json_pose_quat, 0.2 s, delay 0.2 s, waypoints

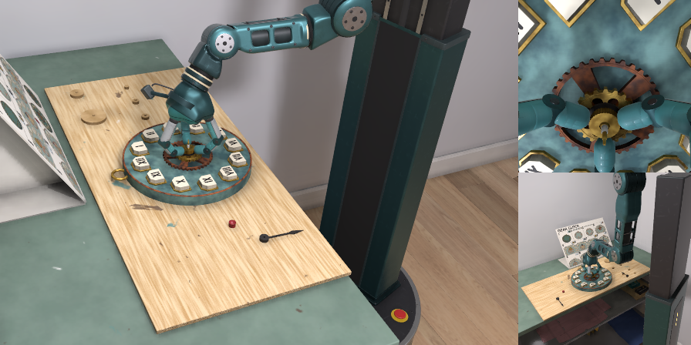R 425 -140 45, 0 0 -100, -100 3 0, 26, tips 0 -23 136, 18 11 136, -17 10 136. Base. Camera 1219 749 889, -61 -53 -60, -70 71 9
{"arm": {"position": [0.425, -0.140, 0.045], "rotation": [0.001, -0.698, 0.716, 0.001], "gripper": 0.026, "thumb": [0.000, -0.023, 0.136], "index": [0.018, 0.011, 0.136], "middle": [-0.017, 0.010, 0.136]}, "base": [0.000, 0.000, 0.000]}

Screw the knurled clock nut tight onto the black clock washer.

{"arm": {"position": [0.425, -0.141, 0.045], "rotation": [0.000, -0.832, 0.555, 0.002], "gripper": 0.030, "thumb": [0.000, -0.024, 0.135], "index": [0.020, 0.011, 0.135], "middle": [-0.020, 0.012, 0.136]}}
